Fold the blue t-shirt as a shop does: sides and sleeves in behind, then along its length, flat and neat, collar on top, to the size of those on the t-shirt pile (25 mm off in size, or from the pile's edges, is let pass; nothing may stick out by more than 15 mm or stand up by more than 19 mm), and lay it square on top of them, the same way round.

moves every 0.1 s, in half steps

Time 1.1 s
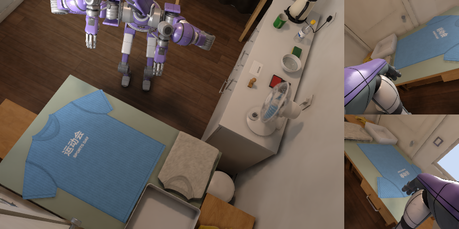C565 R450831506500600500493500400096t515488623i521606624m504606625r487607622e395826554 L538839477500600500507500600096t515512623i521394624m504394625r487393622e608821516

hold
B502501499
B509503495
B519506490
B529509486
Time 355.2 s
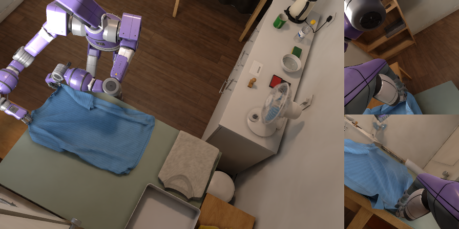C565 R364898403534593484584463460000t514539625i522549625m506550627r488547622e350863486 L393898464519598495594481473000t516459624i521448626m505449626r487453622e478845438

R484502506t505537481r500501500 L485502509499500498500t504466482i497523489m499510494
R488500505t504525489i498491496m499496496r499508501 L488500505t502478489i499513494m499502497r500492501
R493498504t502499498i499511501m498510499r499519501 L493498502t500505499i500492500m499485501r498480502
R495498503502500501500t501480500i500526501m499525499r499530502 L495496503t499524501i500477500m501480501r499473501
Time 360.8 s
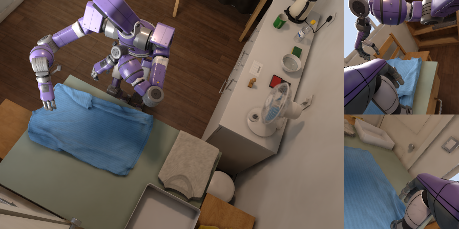C565 R405855414502600492520492402050t515514624i521579626m504579625r487579622e386850501 L463855464500600500593500537049t515485624i521421625m504421625r488421621e534824417

B496536478
B496534478
B496533479
B496530481
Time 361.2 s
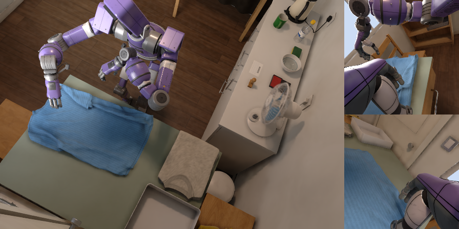C565 R412855417501600492514492401050t515514624i521579626m504579625r487579622e399850506 L473855463500600500595500531049t515485624i521421625m504421625r488421621e542824412

B497526484
B497523486
B497520488
B498516490
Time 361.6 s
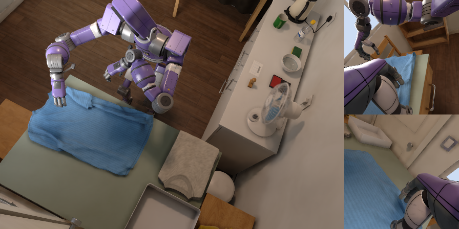C565 R417855419501600492510492401050t515514624i521579626m504579625r487579622e408850508 L480855463500600500596500527049t515485624i521421625m504421625r488421621e547824409

B499511493
B499507495
hold
hold
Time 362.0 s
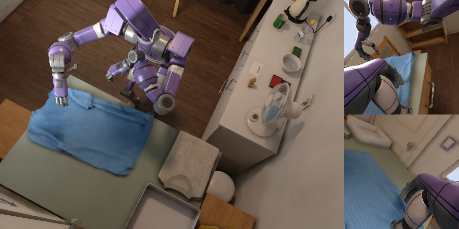C565 R419855420501600492508492401050t515514624i521579626m504579625r487579622e411850509 L483855462500600500597500525049t515485624i521421625m504421625r488421621e548824407

hold
hold
hold
hold
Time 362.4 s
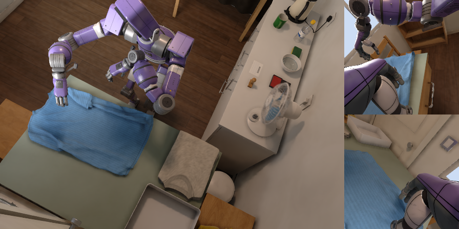C565 R419855420501600492508492401050t515514624i521579626m504579625r487579622e411850509 L482855463500600500597500525049t515485624i521421625m504421625r488421621e548824408

B500500503
B499499514
B498497531
B497496547
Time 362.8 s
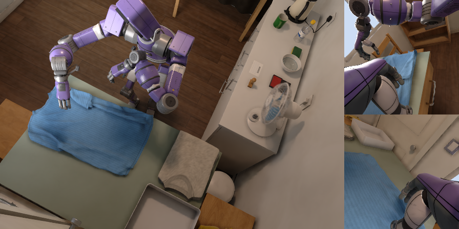C565 R424855414501600492514492401050t515514624i521579626m504579625r487579622e411850505 L485855461500600500595500531049t515485624i521421625m504421625r488421621e552824409

B496495560
B496495567
B496495569
B496495568
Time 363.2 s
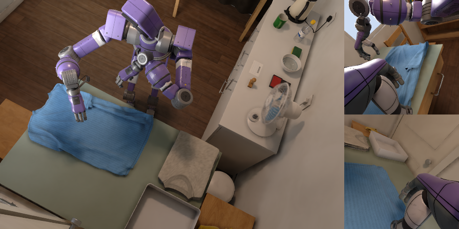C565 R446855398503600492533492406050t515514624i521579626m504579625r487579622e415850485 L497855455500600500587500549049t515485624i521421625m504421625r488421621e572824417

B496495560
B497496549
B498497535
B499498518
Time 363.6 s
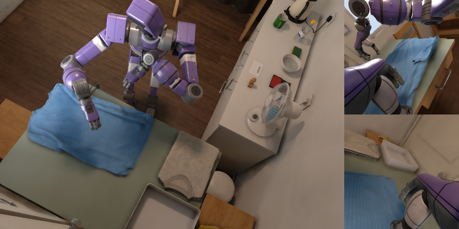C565 R462855390504600493545492411050t515514624i521579626m504579625r487579622e420850470 L505855453500600500580500560049t515485624i521421625m504421625r488421621e586824426

hold
hold
hold
hold
hold
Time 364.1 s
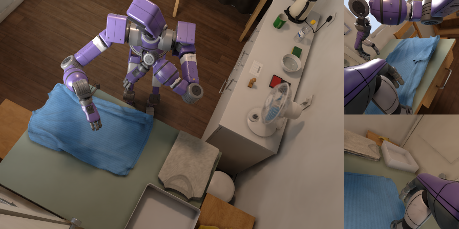C565 R462855390504600493545492411050t515514624i521579626m504579625r487579622e421850469 L505855453500600500580500560049t515485624i521421625m504421625r488421621e586824427

R500492500e500492500 L500492500e498504501
R500474500e500476500 L500478500e494504507
R500454500498500499500e501458502 L500460500498500499500e491496510
R500442500e503448503 L500446500e493482513
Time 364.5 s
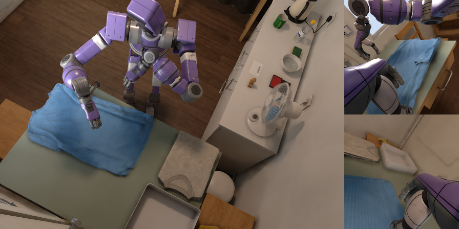C565 R462848390504600492545491411050t515514624i521579626m504579625r487579622e421845469 L505849453500600499580500560049t515485624i521421625m504421625r488421621e585824428

R500440500e504444501 L499442502e495474513
R500448500e503446503 L499448502e498474516
R500458500e504450507 L500456500500500500500e501478519
R500474500e505458512 L500470500e509486523
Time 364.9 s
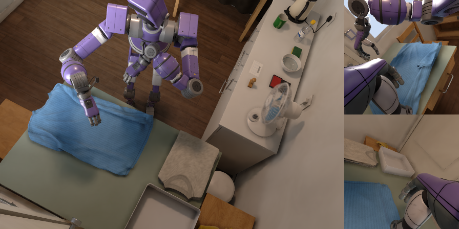C565 R462837390504600492545491411050t515514624i521579626m504579625r487579622e422834469 L505838453500600499580500560049t515485624i521421625m504421625r488421621e584818431

R500490500502500501500e505472512 L501486498502500501500e507502520
R500506500 Le503514513
L500504500
hold
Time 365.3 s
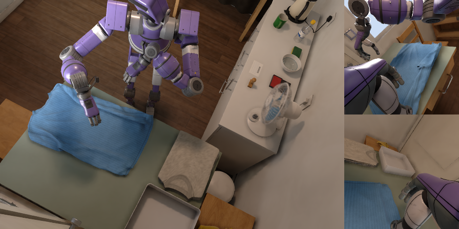C565 R462838390504600493545492411050t515514624i521579626m504579625r487579622e422831471 L505838453500600500580500560049t515485624i521421625m504421625r488421621e585820434

hold
R487512519500510500500 L509516480498490501500
R475528539502518501500 L518536461497478503500
R468538552502522501500 L525548453497474503500
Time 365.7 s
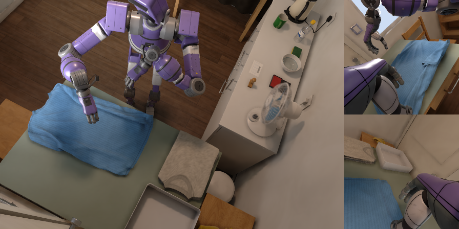C565 R458841395503600493538493408050t515514624i521579626m504579625r487579622e420832476 L507842448499600499574501567049t515485624i521421625m504421625r488421621e589822435

R469536550500522500500 L525546453495474503500
R467536549502522501500 L525546451495472503500
R469536550502520501500 L525546453495472503500
R469536550502520501500 L525546453495474503500
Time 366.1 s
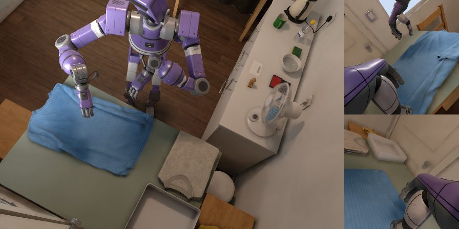C565 R451849405502600493523493403050t515514624i521579626m504579625r487579622e413833490 L512852438497600496559505580049t515485624i521421625m504421625r488421621e597828440

R469536548502522501500 L522544454495474503500
R467536547502522501500 L523546452495474503500
R469536548502522501500 L526544455495476503500e528516520
R475532547502522501500 L537538468493484504500e545510526
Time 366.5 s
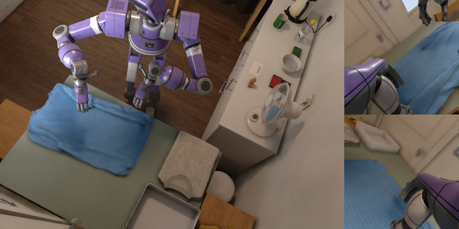C565 R445857415501600494507494400050t515514624i521579626m504579625r487579622e408831504 L517861428496600492544509589049t515485624i521421625m504421625r488421621e603833444

R482528545502524501500 L548532482488494505500e563506535
R487526542502524501500 L554528489488500505500
R487528542500524500500e505514545 L556528490488500505500
R485530542500524500500 L554528489488500507500
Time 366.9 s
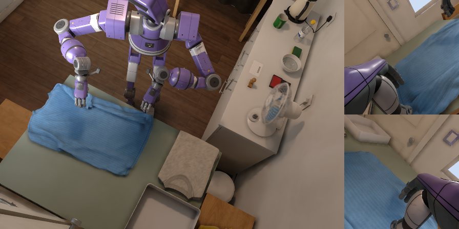C565 R442862424500600494490494401050t515514624i521579626m504579625r487579622e408831515 L529868425492598484542518589049t515485624i521421625m504421625r488421621e617834453

R485530542502524501500 L552528489488500507500
R485528544502524501500 L554528489486500505500
R487528544500524500500 L554528489486500505500
R485528544499524502500 L556528490488500507500
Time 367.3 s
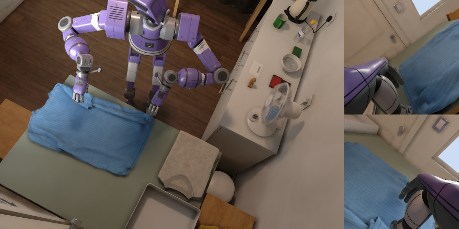C565 R439868432499600494475494403050t515514624i521579626m504579625r487579622e411836524 L538872423489596475542527587049t515485624i521421625m504421625r488421621e630833465

R485528544501524502500 L557530488488500507500
R485526542502524501500 L554528489488500505500e543476550
R488526538500522500500 L550526490488500505500
R492516525500514500500 L533518494
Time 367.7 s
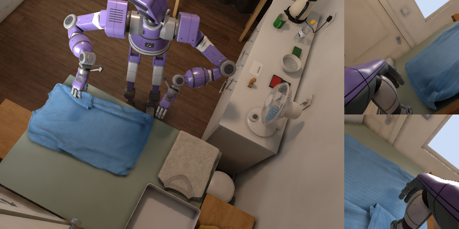C565 R436874442498600495457494410050t515514624i521579626m504579625r487579622e416841534 L551879420484593467540537584049t515485624i521421625m504421625r488421621e639828476

hold
hold
hold
hold
hold
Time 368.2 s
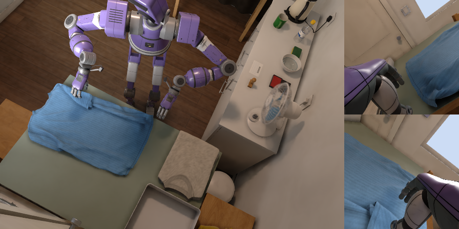C565 R435874442498600495456494410050t515514624i521579626m504579625r487579622e417841535 L551879420484593466540537584049t515485624i521421625m504421625r488421621e640828478

R502518484504500499500t500503500i500499500r500498500 L482512499504500499500
R505536466509500496500t500510499i500495499m500497499r500496500 L461524500509500496500
R505546456512500495500t500504500i500496500m500495500 L451532500512500493500
R507544458512500493500t500508499i500495500m500497500r500495500 L452530500512500493500
